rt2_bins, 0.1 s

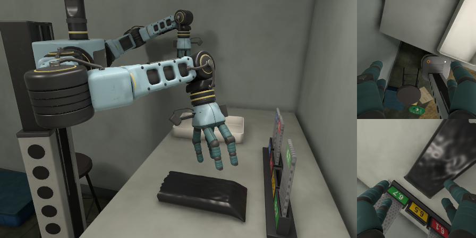R 446 -393 122, 18 -31 -93, -21 92 -34, 93, tips 19 -55 131, 19 55 131, -19 55 131, -19 -55 131. L 443 300 245, 0 0 -100, 0 -100 0, 112, tips 19 66 131, 19 -66 131, -19 -66 131, -19 66 131. Base. Camera 312 -908 412, 8 94 -34, 100 -9 0

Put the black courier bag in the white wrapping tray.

0 125 130 126 139 130 110 42 128 128 128 128 128 128 128 128 128 128 128 128 128 128 128 128 128 128 0 128 128 128 128 128 128 128 128 128 128 128 128 128 128 128
